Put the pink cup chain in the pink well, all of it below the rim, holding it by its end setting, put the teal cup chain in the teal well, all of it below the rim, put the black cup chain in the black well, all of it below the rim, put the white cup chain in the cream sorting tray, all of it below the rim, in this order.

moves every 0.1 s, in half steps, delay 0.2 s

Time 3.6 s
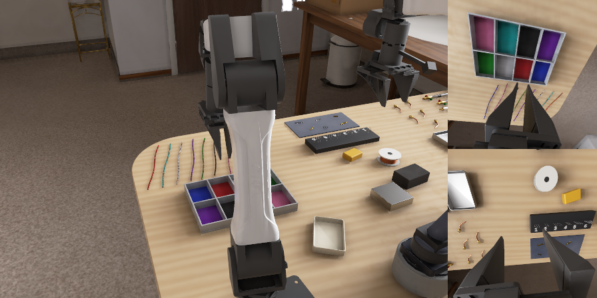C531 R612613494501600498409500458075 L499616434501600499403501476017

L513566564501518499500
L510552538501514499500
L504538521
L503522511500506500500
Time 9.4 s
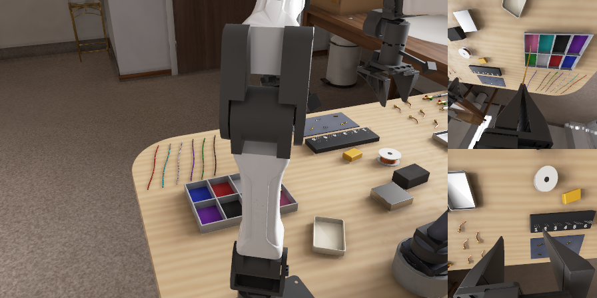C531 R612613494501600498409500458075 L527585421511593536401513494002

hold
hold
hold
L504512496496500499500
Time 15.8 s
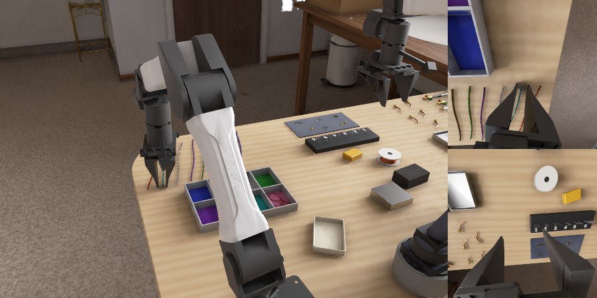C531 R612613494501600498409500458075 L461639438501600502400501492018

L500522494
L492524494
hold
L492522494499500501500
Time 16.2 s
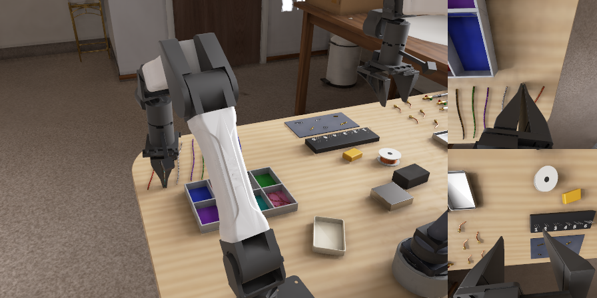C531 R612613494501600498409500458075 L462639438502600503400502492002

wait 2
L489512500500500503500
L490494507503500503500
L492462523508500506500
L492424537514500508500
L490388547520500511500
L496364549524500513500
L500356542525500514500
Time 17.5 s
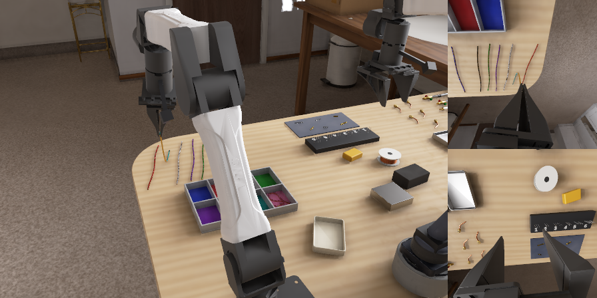C531 R612613494501600498409500458075 L461607450492597522401494492002

L528398452516500507500
L545428441511500503500
L561462439507500499500
L578488442
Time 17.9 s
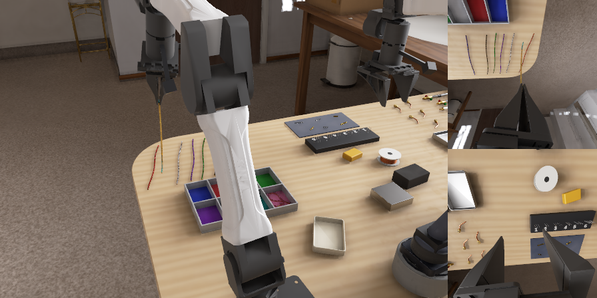C531 R612613494501600497409500458075 L464587445487594533401490491002

L589498445503502494500
L599496443503502492500
L605494441504500490500
L609498445503502489500
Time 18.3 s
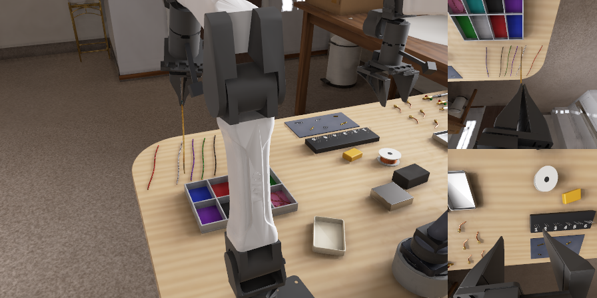C531 R612613494501600498409500458075 L479584434490593535401493491002

L609504448501502487500
L596504452501502487500
L585502455501502487500
L571500460500502489500
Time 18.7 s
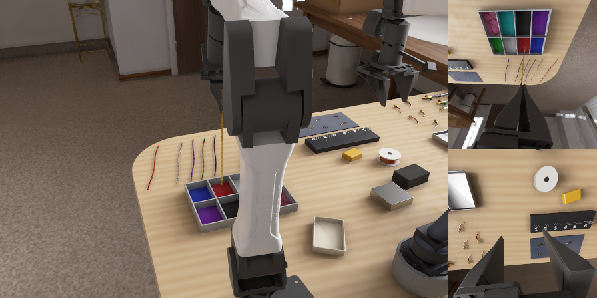C531 R612613494501600498409500458075 L500584424498593536400500493002

L557500466499500490500
L538500473499500493500
L525502480
L516502487
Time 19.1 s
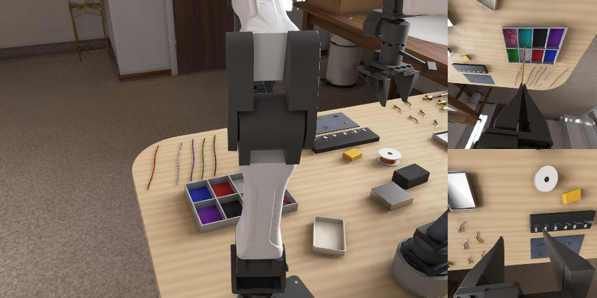C531 R612613494501600498409500458075 L513584418504593537400507493002

hold
L503500494499500499500
hold
hold
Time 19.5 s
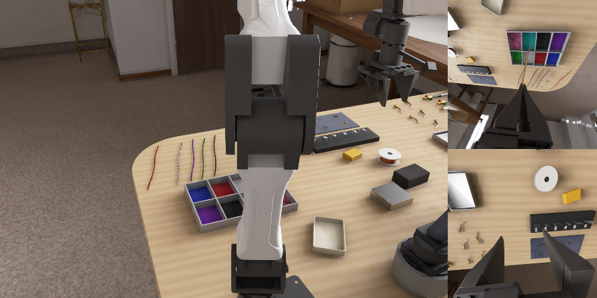C531 R612613494501600498409500458075 L515584417505593537401508494002

hold
L501512493494500500500
L504526490490500499500
L510546487484502499500
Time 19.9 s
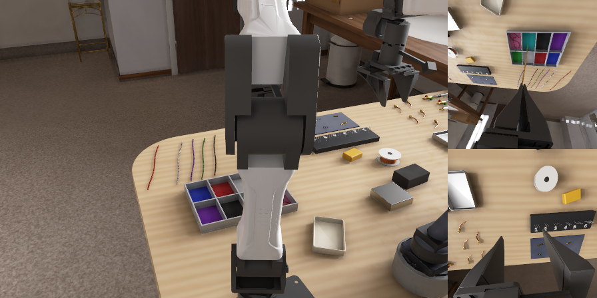C531 R612613494501600498409500458075 L515584417505593537401508494002

L517558486479502499500
L513566482477502500500
L503566480477500500500
L489566489479500501500
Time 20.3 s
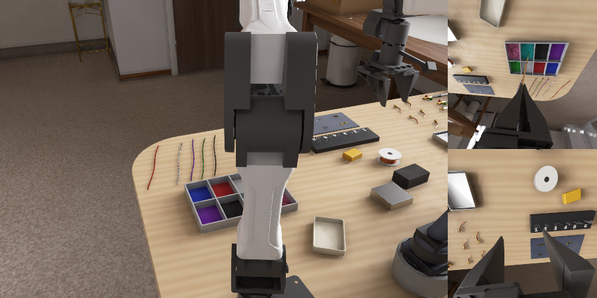C531 R612613494501600498409500458075 L517593414506596526400508494002

L483566506479500501500
L487566527479500501500
L497566540477500500500
L500566540477502500500
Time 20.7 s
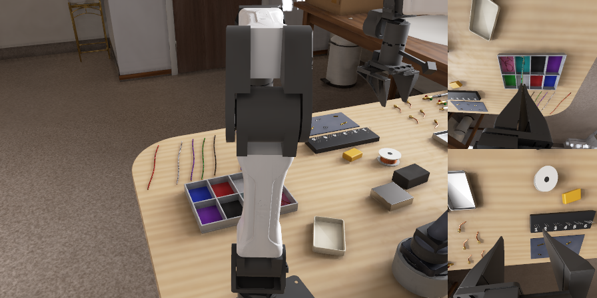C531 R612613494501600498409500458075 L515605413505599513400506493002

L493562535479502501500
L484560518482500501500
L480560500482500501500
L493562484480500500500
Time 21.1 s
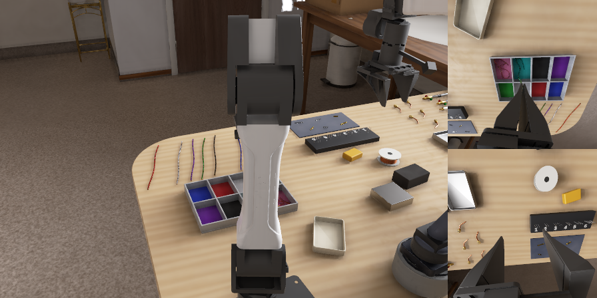C531 R612613494501600498409500458075 L514618419505600496400504493002

L510566473477502500500
L516564470479500501500
L516556476482500501500
L511540483486500500500
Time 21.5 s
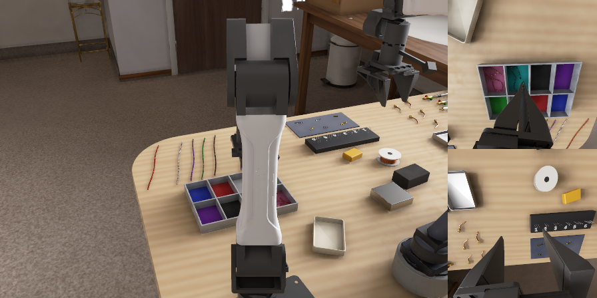C531 R612613494501600497409500458075 L514629417505599484400503492002

L506528489490500501500
L503518492
hold
hold
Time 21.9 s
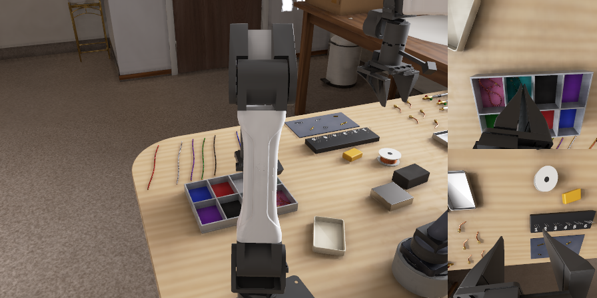C531 R612613494501600498409500458075 L515635414504597477400502492002

hold
L503506497497500500507
hold
hold
hold
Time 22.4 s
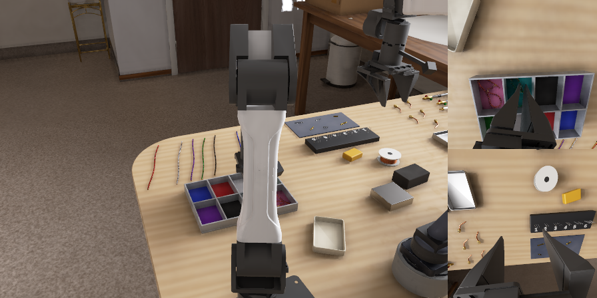C531 R612613494501600498409500458075 L516636414504597476400502492009

L503494497
L503476497
L499458507501502499509
L490450524508504500500
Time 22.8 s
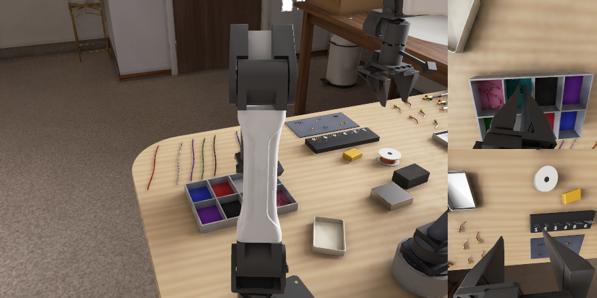C531 R612613494501600498409500458075 L516635413504597475400502492009

L476454549514508500500
L455462582520510500500
L435476602520512500500
L425498603518512501500
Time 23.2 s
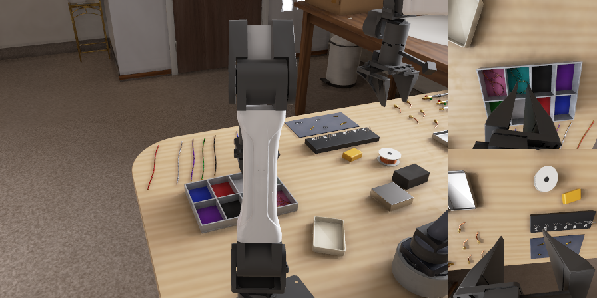C531 R612613494501600498409500458075 L513627419504598480400503496018

L425514595516512501500
L432524588514512500500
L442530578513510501500
L458538559513508501500
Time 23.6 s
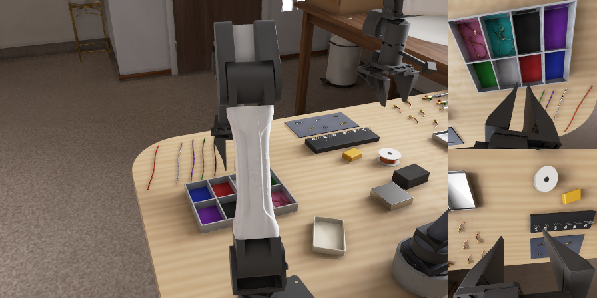C531 R612613494501600497409500458075 L499627439503600493400503504018

L470538541510506501500
L482534521506504500500
L490524510
L494516503
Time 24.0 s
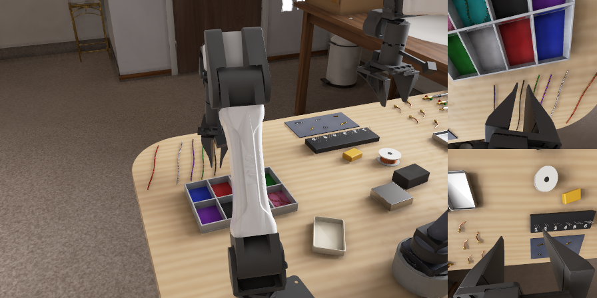C531 R612613494501600498409500458075 L492633449502600501400502509018

hold
hold
L497524497
L497536497
L496540496
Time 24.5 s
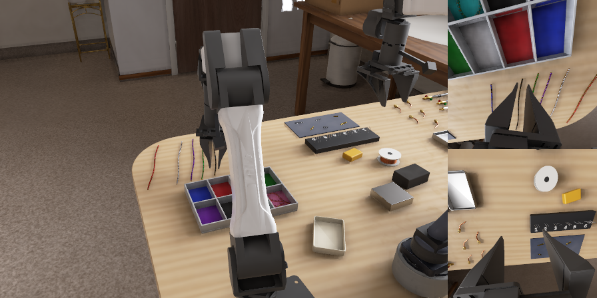C531 R612613494501600498409500458075 L491634450501600502401501510018

L494534497
L496528499
L499526499499500499488
hold
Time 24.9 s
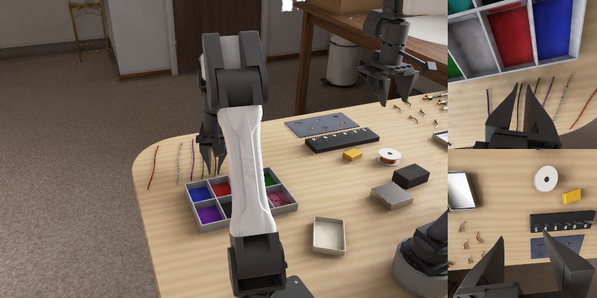C531 R612613494501600498409500458075 L491639450502600502401501510018

L489524497
hold
L489524497
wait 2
L487512501500502506500
L489496508503502506500
L489464520508500506500
L489426534516500507500
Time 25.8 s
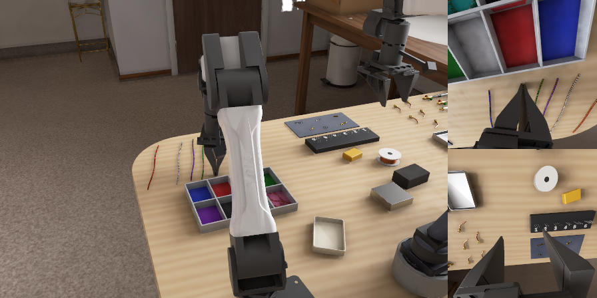C531 R612613494501600498409500458075 L492639450504600502401503510002

L487390547521500507500
L489364548527500507500
L493354541527500507500
L494356528527498507500
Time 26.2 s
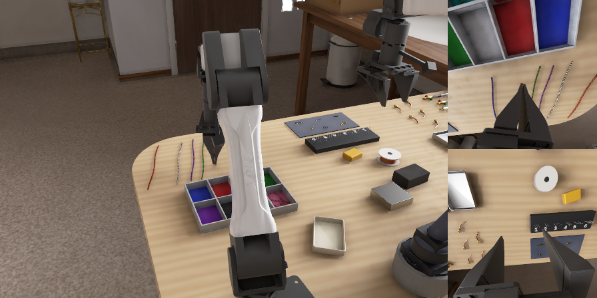C531 R612613494501600498409500458075 L491630455502600508401501510002

L500360514528498506500
L504370496527498504500
L508388466521500504500
L513406439518500504500
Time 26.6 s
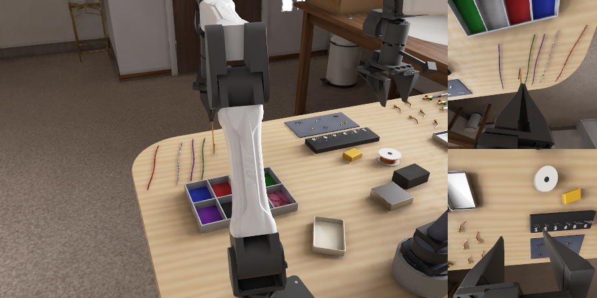C531 R612613494501600498409500458075 L490604462499597525401496509002

L516432419
L517458412
L520482412
L523494409497500500500
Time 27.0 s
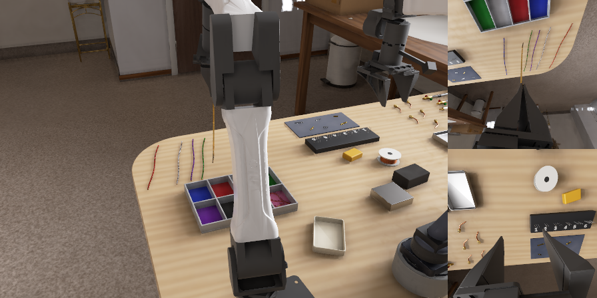C531 R612613494501600497409500458075 L492587452497593537401493509002

L525498404499500499500
L528498401
L528498404
L524498417
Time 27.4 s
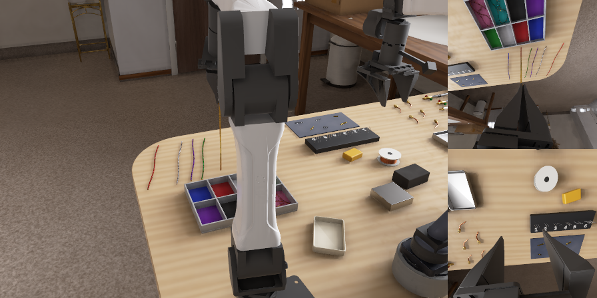C531 R612613494501600498409500458075 L496585435498593535401494509002

L517502429
L514504441499500499500
L511504455
L507502470
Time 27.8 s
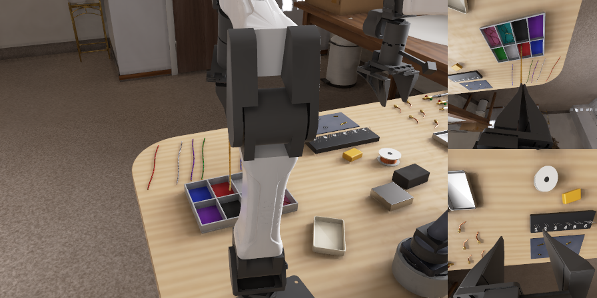C531 R612613494501600498409500458075 L501584419498593537401494509002

L506502483
L504502490
hold
hold
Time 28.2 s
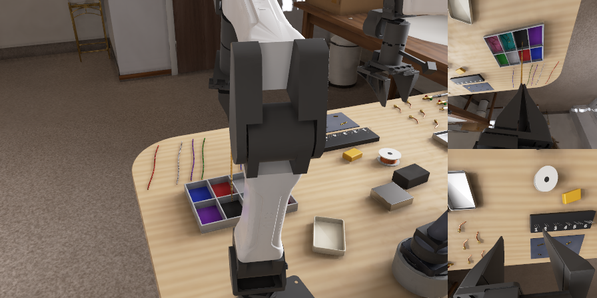C531 R612613494501600498409500458075 L502584414498593537401494509002

hold
L501514493494498500500
L503528492489498500500
L506544492484500499500
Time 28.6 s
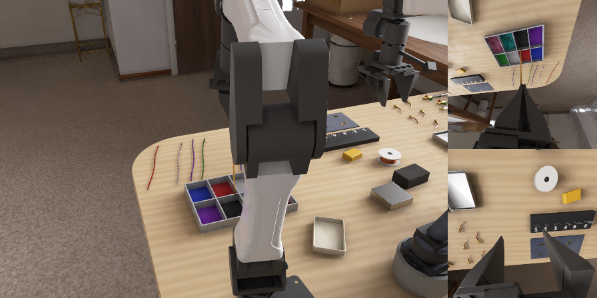C531 R612613494501600498409500458075 L502584414498593537401495509002

L511556492482500499500
L507564484479500499500
L499566479477500500500
L489566489477500503500
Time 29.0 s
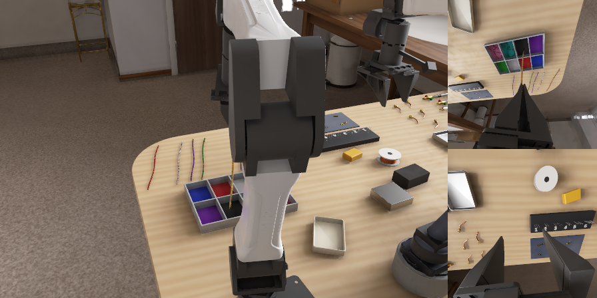C531 R612613494501600498409500458075 L504591412499596528401496509002

L486566506477500503500
L493568524479500501500
L501570533477500500500
L499570533477500500500
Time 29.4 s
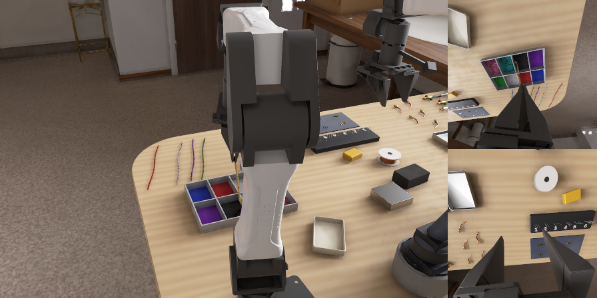C531 R612613494501600498409500458075 L503603410499599514401497510002

L493566524476500501500
L482562510479500501500
L479560496480500503500
L494562483480500503500
